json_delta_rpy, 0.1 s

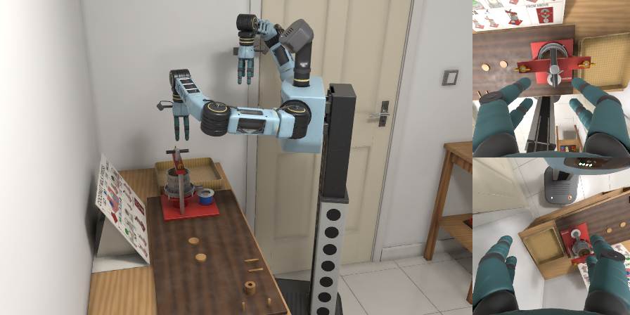R 281 -132 526, 0 0 -100, 0 100 0, 112, tips 19 -66 131, 19 66 131, -19 66 131, -19 -66 131. L 507 92 346, 1 0 -100, 27 -96 0, 60, tips 19 38 131, 19 -38 131, -19 -38 131, -19 38 131. Base. Camera 87 1698 967, 11 -91 -40, -99 -13 1

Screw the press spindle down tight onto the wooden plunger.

{"left": {"position": {"x": -13.2, "y": 0.8, "z": -1.5}}}
